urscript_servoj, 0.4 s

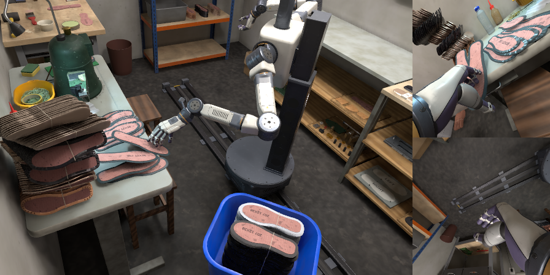R joints 52 109 -61 118 -103 48 35, 455 -566 884, 92 -24 -31, -30 8 -95, 21, tips 15 28 124, 21 65 126, 4 65 126, -13 65 122, -27 67 109. L joints 129 132 -133 119 -165 60 -117, 336 648 752, 19 26 -95, -55 -77 -32, 80, tips 20 -1 126, 24 -107 124, 4 -85 124, -13 -82 124, -26 -71 110. Torso joints 542. Base. Camera -275 1541 1706, 31 -69 -65, -89 -45 6
servoj([0.9146, 1.9048, -1.0704, 2.0601, -1.7924, 0.8334, 0.6075]) # right
rq_move(198) # right
set_thumb([0.015, 0.028, 0.124]) # right
set_index([0.021, 0.065, 0.126]) # right
set_middle([0.004, 0.065, 0.126]) # right
set_ring([-0.013, 0.065, 0.122]) # right
set_little([-0.027, 0.067, 0.109]) # right
servoj([2.2515, 2.2959, -2.3210, 2.0754, -2.8757, 1.0466, -2.0342]) # left
rq_move(42) # left
set_thumb([0.020, -0.001, 0.126]) # left
set_index([0.024, -0.107, 0.124]) # left
set_middle([0.004, -0.085, 0.124]) # left
set_ring([-0.013, -0.082, 0.124]) # left
set_little([-0.026, -0.071, 0.110]) # left
set_torso([0.542])
set_base([0.000, 0.000, 0.0000])

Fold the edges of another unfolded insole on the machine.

servoj([0.9151, 1.9038, -1.0668, 2.0614, -1.7925, 0.8382, 0.6090]) # right
set_index([0.020, 0.066, 0.126]) # right
set_little([-0.027, 0.068, 0.109]) # right
servoj([2.2552, 2.2906, -2.3280, 2.0586, -2.8605, 1.0474, -2.0326]) # left
rq_move(0) # left
set_thumb([0.015, 0.009, 0.124]) # left
set_index([0.021, -0.103, 0.125]) # left
set_middle([0.004, -0.112, 0.124]) # left
set_ring([-0.012, -0.104, 0.121]) # left
set_little([-0.028, -0.102, 0.103]) # left
